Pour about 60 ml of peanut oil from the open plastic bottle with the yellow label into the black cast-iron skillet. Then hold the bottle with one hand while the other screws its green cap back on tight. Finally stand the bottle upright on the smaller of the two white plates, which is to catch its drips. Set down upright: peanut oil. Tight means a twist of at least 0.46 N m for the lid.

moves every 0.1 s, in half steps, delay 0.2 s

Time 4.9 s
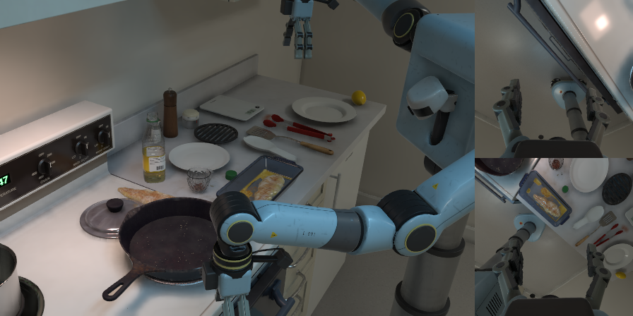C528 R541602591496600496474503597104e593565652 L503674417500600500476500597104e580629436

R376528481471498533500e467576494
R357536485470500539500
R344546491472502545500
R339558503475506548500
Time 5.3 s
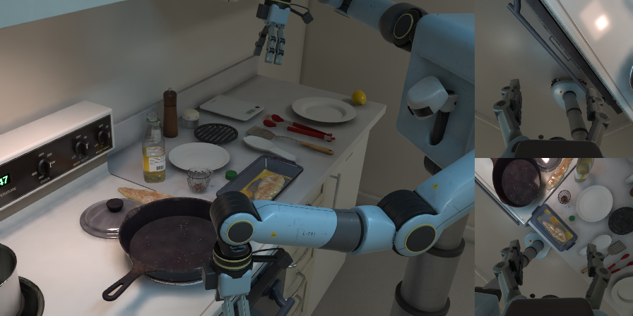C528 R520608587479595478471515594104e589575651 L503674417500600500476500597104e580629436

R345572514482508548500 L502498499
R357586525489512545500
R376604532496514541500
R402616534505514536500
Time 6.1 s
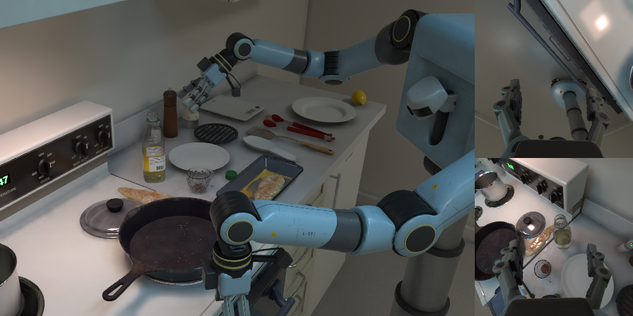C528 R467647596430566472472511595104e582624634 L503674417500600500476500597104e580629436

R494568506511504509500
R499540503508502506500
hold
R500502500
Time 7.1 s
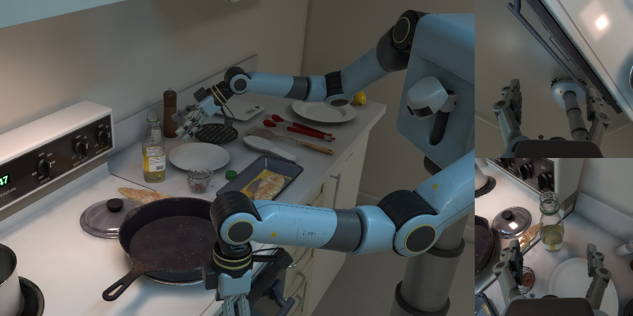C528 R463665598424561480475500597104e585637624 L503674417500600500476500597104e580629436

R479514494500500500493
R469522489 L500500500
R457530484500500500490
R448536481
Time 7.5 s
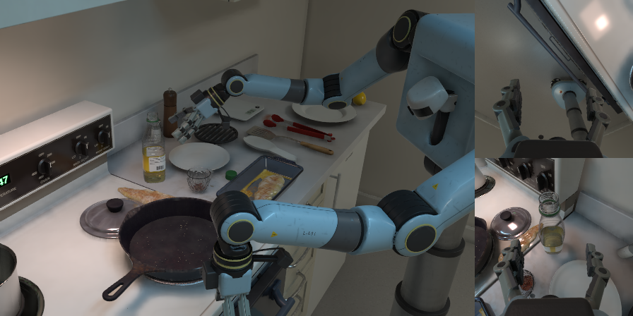C528 R459668597424562480475500597097e581640619 L503674417500600500476500597104e580629436

R445540480
R450538482
R458532488500502500497
R470524491
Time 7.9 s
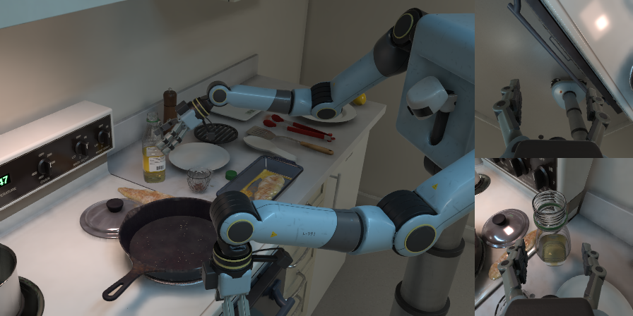C528 R447677593424562480475500597092e570641605 L503674417500600500476500597104e580629436

R479516494
R489510497
R494504500
hold
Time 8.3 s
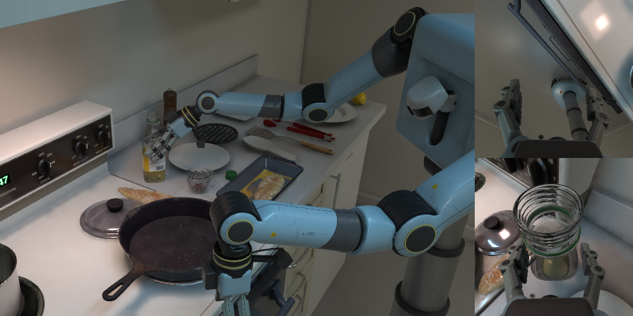C528 R442681591424562480475500597089e565640600 L503674417500600500476500597104e580629436

hold
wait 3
R503498501
hold
hold
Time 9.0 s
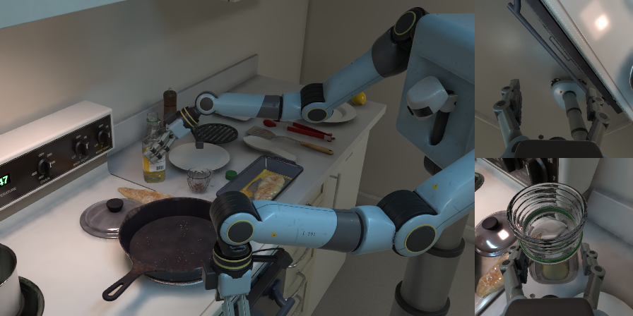C528 R442681591424562481476500597089e565640600 L503674417500600500476500597104e580629436

hold
R500498500500500500471
hold
hold
hold
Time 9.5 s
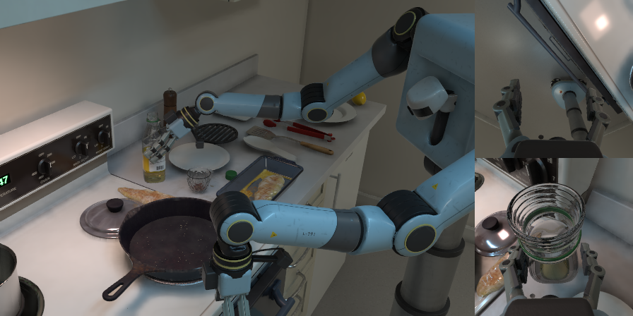C528 R442681592424562481476500597081e564640600 L503674417500600500476500597104e580629436

hold
hold
hold
hold
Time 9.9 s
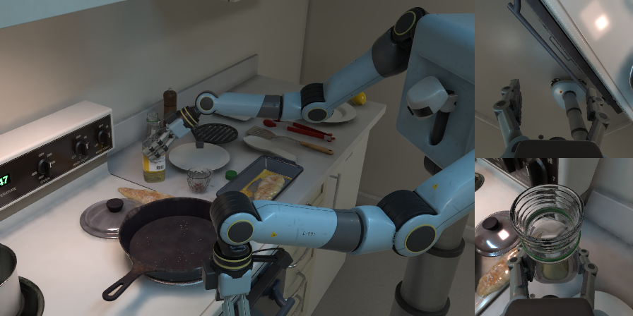C528 R442681591424562481476500597062e564640600 L503674417500600500476500597104e580629436

R503492501
R504482501
R507464502
R509452501
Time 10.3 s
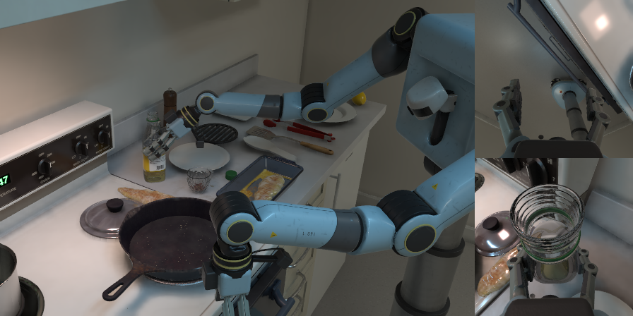C528 R442679592424562481476500597062e565640600 L503674417500600500476500597104e580629436

R510446497505498503500
R509444489508496504500
R510452478513496506500
R509464470520494508500
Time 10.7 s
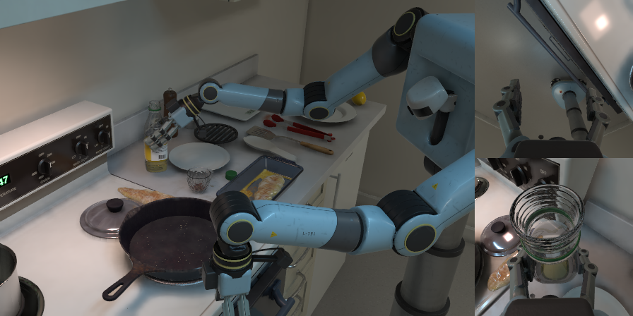C528 R444670591423561482475498597062e566640603 L503674417500600501476500597104e580629436

R506482458525492513500
R502492449528492514500
R501500445530492516500
R503500444532492515500
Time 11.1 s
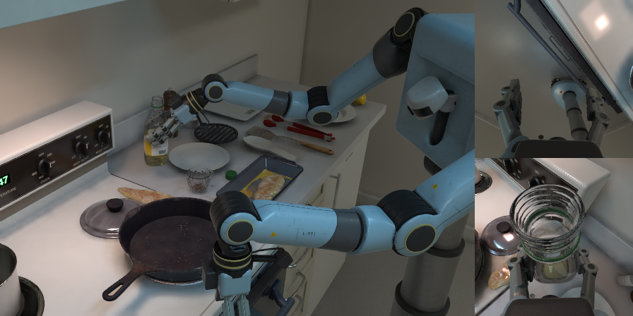C528 R445664582419557488471478593062e569644598 L503674417500600500476500597104e580629436

R505502444532490515500
R503500444532490515500
R503500444532490515500
R503500444532492515500
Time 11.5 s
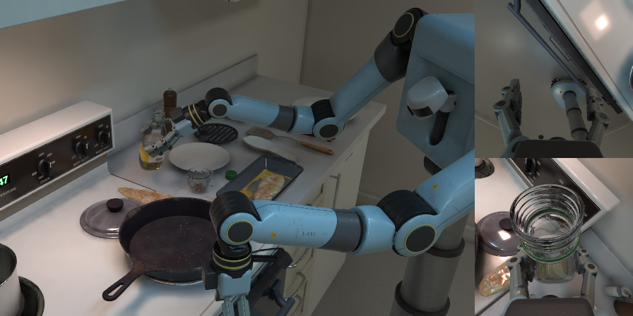C528 R445665572414551495469456584062e571648590 L503674417500600500476500597104e580629436

R505502444532492515500
R505502444532490515500
R505500444532490515500
R503500444532490515500
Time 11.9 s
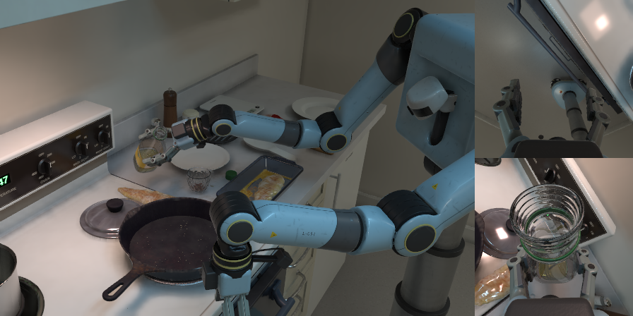C528 R446665559409540501470431566062e575653574 L503674417500600500476500597104e580629436

R503502442532492515500
R505500444532492515500
R504500448530492516500
R505502456530492516500
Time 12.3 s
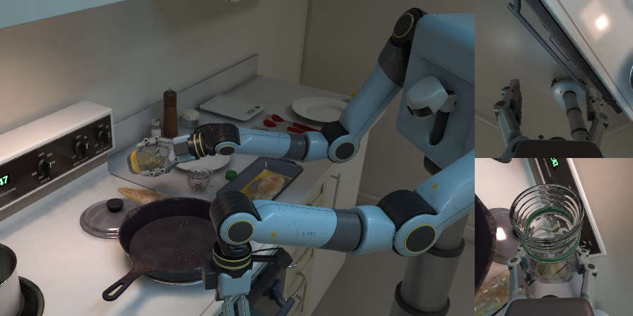C528 R446666548405531504475416548062e577654566 L503674417500600500476500597104e580629436

R504504465530494516500
R502506474528496516500
R501504485524498515500
R502504493521498512500
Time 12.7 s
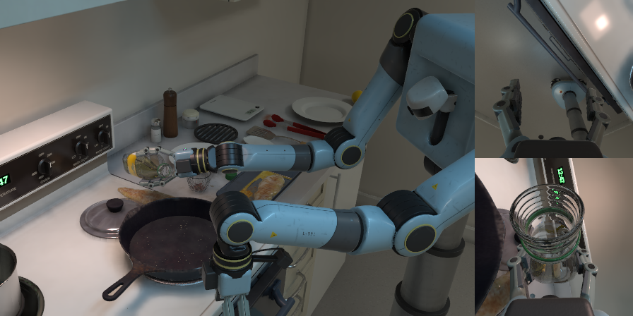C528 R446667539402517505485404523062e579655557 L503674417500600500476500597104e580629436

R502502499518498511500
R500500500514500510500
R500498500511500507500
R502496499508500506500
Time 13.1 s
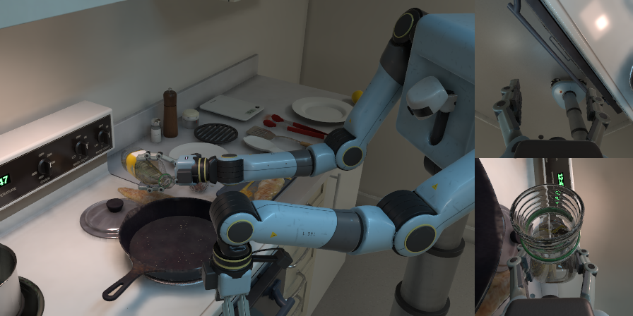C528 R446668538400508506493401510062e579655556 L503674417500600500476500597104e580629436

R503498501506500504500
R503498501503500503500
hold
hold
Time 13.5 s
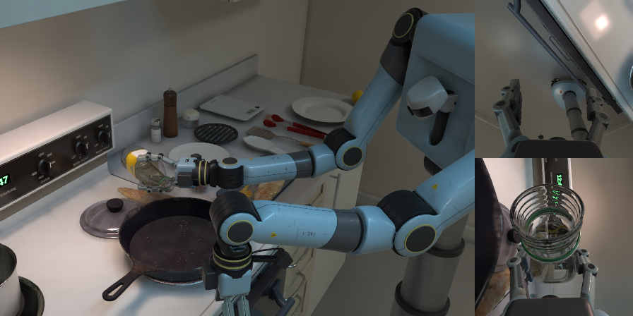C528 R447668537400505506496400506062e579655556 L503674417500600500476500597104e580629436

hold
hold
hold
hold
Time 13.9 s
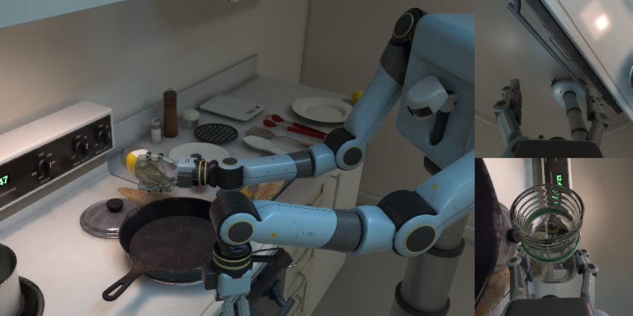C528 R447668537400504506496400506062e579655556 L503674417500600500476500597104e580629436

hold
hold
hold
hold
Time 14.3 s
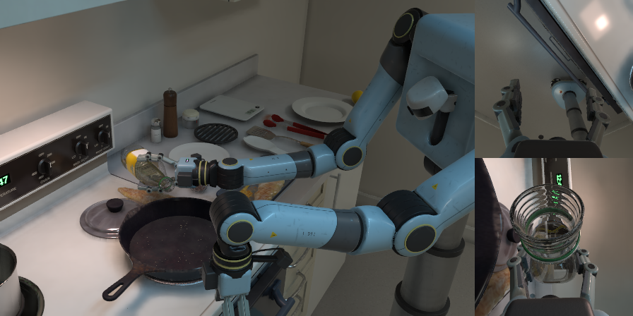C528 R447668538400504506496400506062e579655556 L503674417500600500476500597104e580629436

hold
hold
hold
hold
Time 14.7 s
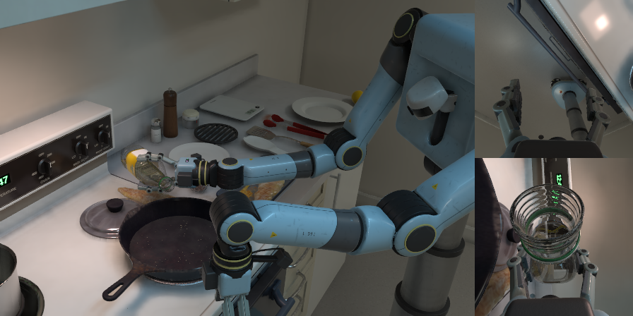C528 R447668538400504506496400506062e579655556 L503674417500600500476500597104e580629436

R500498500503500501500
hold
R502498499505500503500
R503498501506500504500
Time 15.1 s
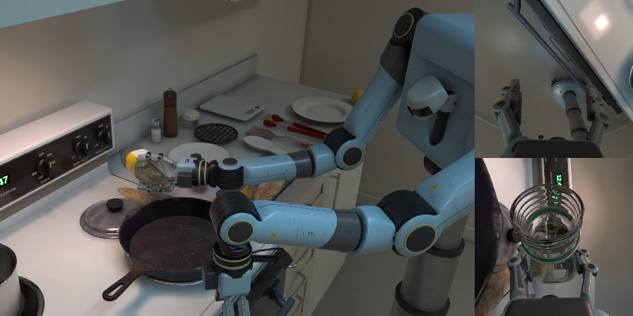C528 R446668537400504506496400505062e579654556 L503674417500600500476500597104e580629436

R503498501508500506500
R501498502508500506500
R500496500508500506500
R502496499509500508500
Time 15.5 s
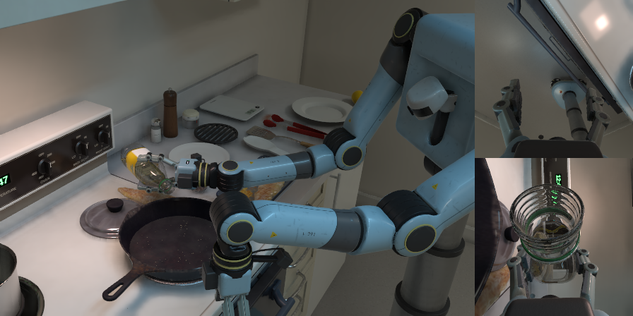C528 R447668538400500506500400500062e579654556 L503674417500600500476500597104e580629436

R502498499508500506500
R502498499506500504500
R500496500505500503500
hold
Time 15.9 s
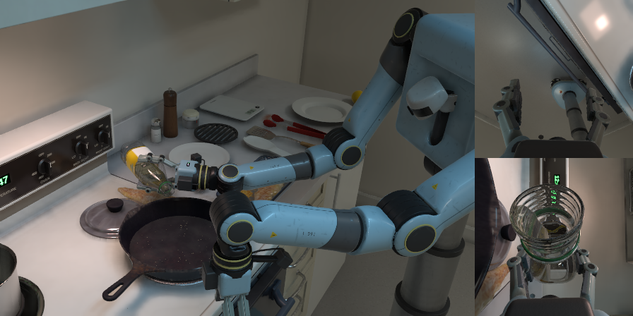C528 R446667538400496506504400494062e578654556 L503674417500600500476500597104e580629436

R503498501503500501500
hold
hold
R500498500
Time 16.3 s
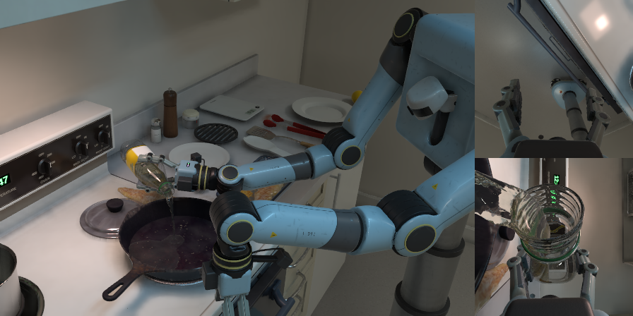C528 R447667538400495506505400492062e578654556 L503674417500600500476500597104e580629436

hold
hold
hold
hold
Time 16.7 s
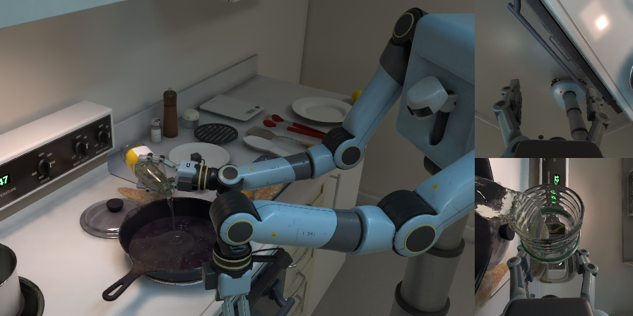C528 R446667538400495506505400492062e578654556 L503674417500600500476500597104e580629436

hold
hold
hold
hold
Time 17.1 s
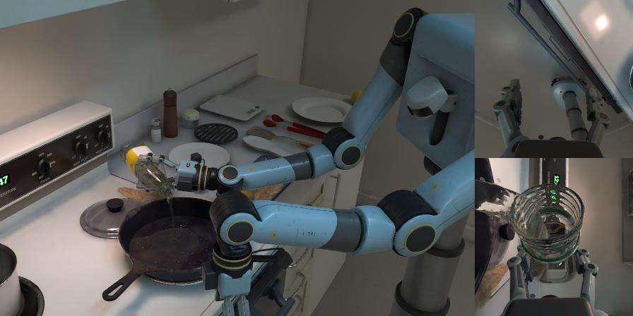C528 R446667538400495506505400492062e578654556 L503674417500600500476500597104e580629436

hold
hold
hold
hold
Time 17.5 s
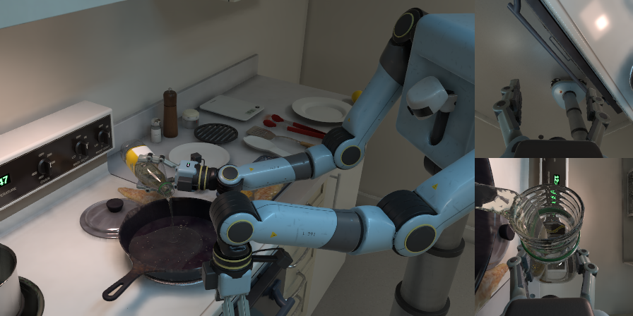C528 R446667538400495506505400492062e578654556 L503674417500600500476500597104e580629436

hold
hold
hold
hold
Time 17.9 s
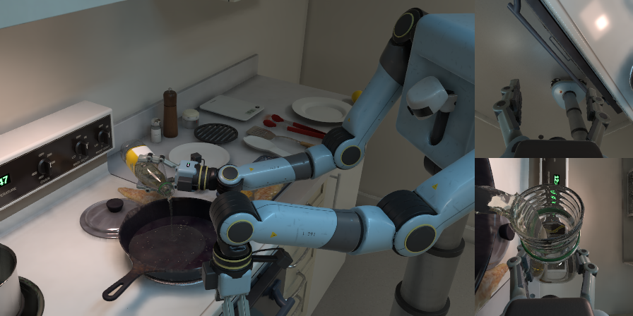C528 R446667538400495506505400492062e578654556 L503674417500600500476500597104e580629436

hold
hold
hold
R502498499497500499500
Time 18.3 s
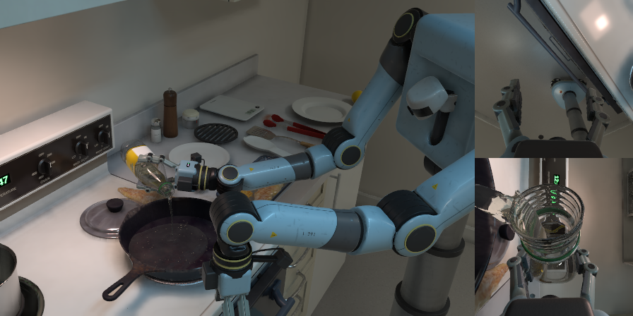C528 R446667538400495506505400492062e578654556 L503674417500600500476500597104e580629436

hold
R501500502495500497500
R501500502492500494500
R501500502489500493500
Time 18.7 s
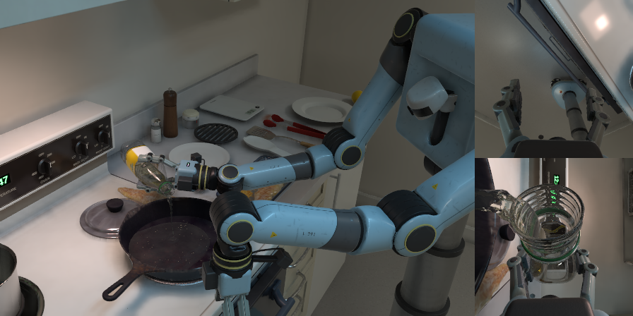C528 R447667538400496506504400495062e578654556 L503674417500600501476500597104e580629436

R502500499489500493500
R502500499491500492500
R502498499492500494500
R500498500494500496500
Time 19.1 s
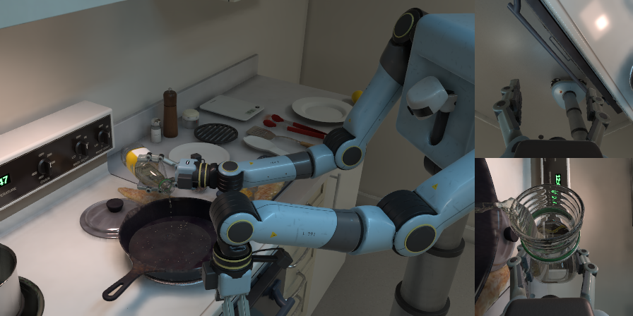C528 R447668538400501506499400502062e579654556 L503674417500600501476500597104e580629436

hold
hold
hold
R502498499498500501500
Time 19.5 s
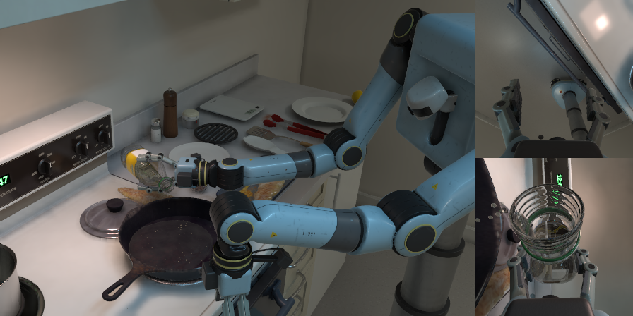C528 R446668538400504506496400505062e579654556 L503674417500600500476500597104e580629436

hold
hold
hold
hold
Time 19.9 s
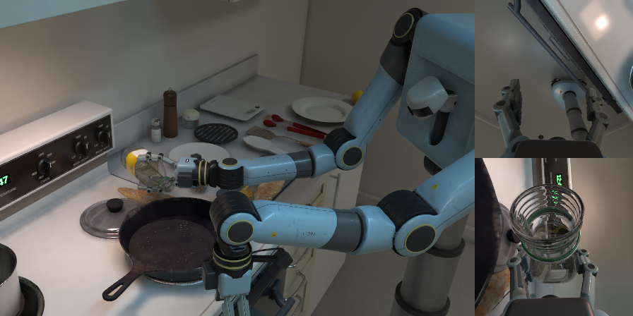C528 R447668537400504506496400506062e579654556 L503674417500600500476500597104e580629436

hold
hold
hold
hold
